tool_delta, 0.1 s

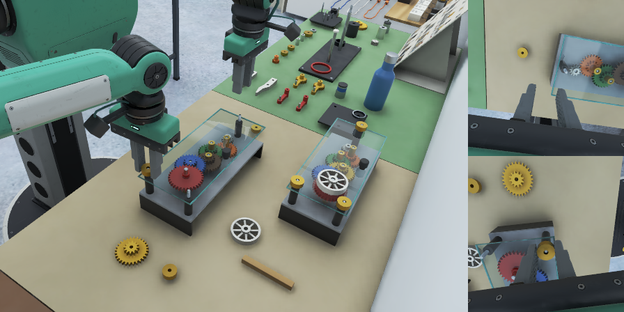R -116 496 524, 0 100 0, -89 0 46, 24. L 56 443 757, 0 100 0, -52 0 -85, 30. Base. Camera 605, 6 65 75, 100 -9 0

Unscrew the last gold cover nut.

R500500500500500445476 L500500500 B500500500
